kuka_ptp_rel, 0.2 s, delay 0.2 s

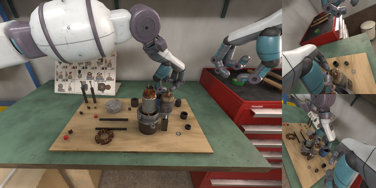R joints 4 110 58 127 106 -65 23, 570 -239 297, 0 0 -100, 84 54 0, 7, tips 24 39 134, 26 78 136, 9 54 93. L joints 137 31 -86 106 93 -65 16, 677 -90 196, -1 7 -100, -47 88 7, 3, tips 24 -41 133, 27 -75 135, 9 -54 84. Torso joints 324. Base. Camera 256 2 436, 86 2 -52, 2 -100 0

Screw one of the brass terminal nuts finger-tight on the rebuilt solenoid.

R: PTP_REL {A1 0.10, A2 -0.11, A3 0.03, A4 0.10, A5 0.01, A6 -0.08, A7 0.02}
L: PTP_REL {A1 0.03, A2 -0.13, A3 0.03, A4 -0.09, A5 0.14, A6 -0.20, A7 0.35}
L: GRIP(3.4)
L: SET_middle({middle_x 0.0, middle_y -0.9, middle_z 1.3})
